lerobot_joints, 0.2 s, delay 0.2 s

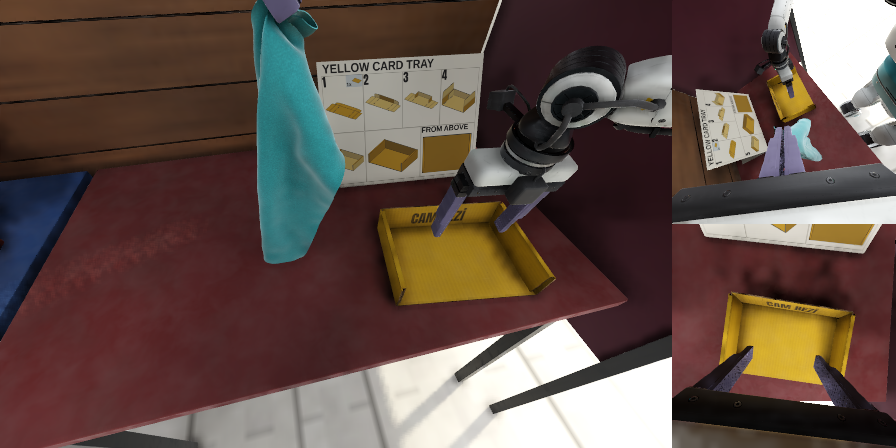R joints 116 51 -118 110 -84 72 -130, 471 -243 124, 15 2 -99, 9 -100 0, 110. L joints 122 32 -79 81 124 -89 -42, 463 47 446, 14 -52 -84, -95 15 -26, 3. Torso joints 330. Base. Head 0 49. Camera 148 0 496, 66 0 -75, 0 -100 0
{"right_j1.pos": 115.7, "right_j2.pos": 51.1, "right_j3.pos": -117.7, "right_j4.pos": 109.8, "right_j5.pos": -83.9, "right_j6.pos": 72.4, "right_j7.pos": -130.1, "right_grip.pos": 86, "left_j1.pos": 122.2, "left_j2.pos": 32.0, "left_j3.pos": -78.6, "left_j4.pos": 80.7, "left_j5.pos": 124.3, "left_j6.pos": -89.1, "left_j7.pos": -42.0, "left_grip.pos": 2, "t1.pos": 330.0, "forward.pos": 0.0, "left.pos": 0.0, "turn_left.pos": 0.0, "pan.pos": -0.1, "tilt.pos": 48.7}

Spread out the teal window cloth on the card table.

{"right_j1.pos": 115.8, "right_j2.pos": 51.1, "right_j3.pos": -117.6, "right_j4.pos": 109.8, "right_j5.pos": -83.8, "right_j6.pos": 72.5, "right_j7.pos": -130.2, "right_grip.pos": 86, "left_j1.pos": 123.4, "left_j2.pos": 25.9, "left_j3.pos": -77.3, "left_j4.pos": 73.0, "left_j5.pos": 124.6, "left_j6.pos": -86.9, "left_j7.pos": -42.3, "left_grip.pos": 0, "t1.pos": 328.9, "forward.pos": 0.0, "left.pos": 0.0, "turn_left.pos": 0.0, "pan.pos": -0.1, "tilt.pos": 48.6}
